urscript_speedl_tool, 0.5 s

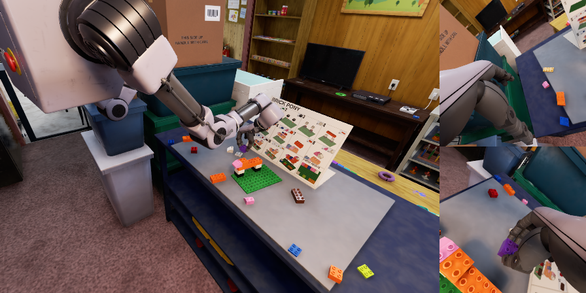R 143 531 846, -1 100 -1, -66 0 75, 25, tips 16 25 124, 22 65 126, 5 65 125, -12 43 56, -28 40 51. L -259 289 1053, 0 100 0, -65 0 -76, 96, tips 15 12 123, 26 -105 124, 5 -106 125, -16 -106 122, -40 -102 103. Base. Camera 642, 3 53 84, 100 -5 0

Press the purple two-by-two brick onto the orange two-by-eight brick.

speedl(in_tool([0.044, -0.109, -0.001, 0.00, -0.01, 0.41]), a=5) # right
rq_move(227) # right
set_thumb([0.000, 0.000, 0.000]) # right
set_index([0.000, 0.000, 0.000]) # right
set_middle([0.000, 0.000, 0.000]) # right
set_ring([0.000, 0.000, 0.000]) # right
set_little([0.000, 0.000, 0.000]) # right
speedl(in_tool([0.000, 0.000, 0.000, 0.00, 0.00, 0.00]), a=5) # left
rq_move(0) # left
set_thumb([0.000, 0.000, 0.000]) # left
set_index([0.000, 0.000, 0.000]) # left
set_middle([0.000, 0.000, 0.000]) # left
set_ring([0.000, 0.000, 0.000]) # left
set_little([0.000, 0.000, 0.000]) # left
set_base([0.000, 0.000, 0.000])
